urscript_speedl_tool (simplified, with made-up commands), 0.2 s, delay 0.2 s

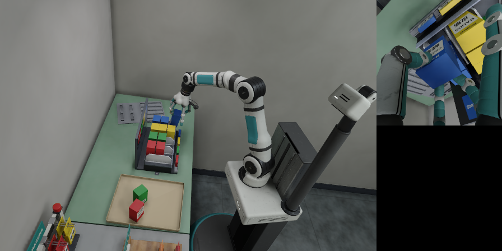R 68 1014 1283, -19 98 1, -98 -19 4, 46, tips 0 -31 147, 96 -31 142, 18 25 147, -18 25 146, -89 -29 145. Base. Camera 1228, 9 65 75, 99 -13 0

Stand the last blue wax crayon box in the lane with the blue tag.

speedl(in_tool([0.006, 0.006, 0.080, 0.00, 0.00, 0.00]), a=5)
rq_move(204)
set_thumb([0.000, -0.016, 0.008])
set_index([0.001, -0.001, -0.006])
set_middle([0.014, 0.011, 0.004])
set_ring([-0.015, 0.009, 0.009])
set_little([-0.011, 0.000, -0.005])
set_base([0.000, 0.000, 0.00])
